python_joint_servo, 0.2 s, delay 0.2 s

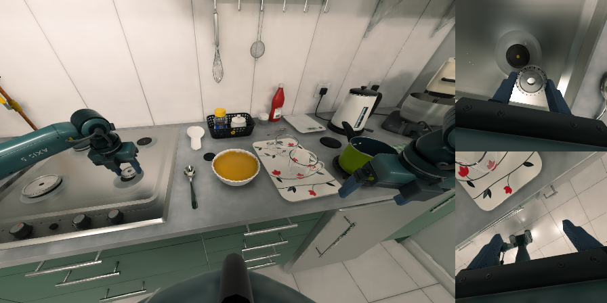R joints 98 84 -81 134 -88 95 58, 341 -322 155, 20 -3 -98, -13 -99 0, 110. L joints 72 67 -70 104 -105 88 48, 478 362 71, 20 6 -98, 21 -98 -2, 52. Torso joints 411. Base. Head 2 38. Camera 115 3 452, 79 3 -62, 4 -100 0
right.servo_j([1.703, 1.463, -1.412, 2.346, -1.534, 1.661, 1.011])
right.gripper.move(0.110)
left.servo_j([1.253, 1.173, -1.216, 1.822, -1.839, 1.531, 0.831])
left.gripper.move(0.052)
torso.move(0.411)
base.move(0.000, 0.000, 0.000)
head.move(0.037, 0.664)

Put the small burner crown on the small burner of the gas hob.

right.servo_j([1.703, 1.464, -1.412, 2.347, -1.534, 1.661, 1.010])
left.servo_j([1.215, 1.166, -1.225, 1.674, -1.853, 1.452, 0.701])
left.gripper.move(0.042)
head.move(0.034, 0.664)
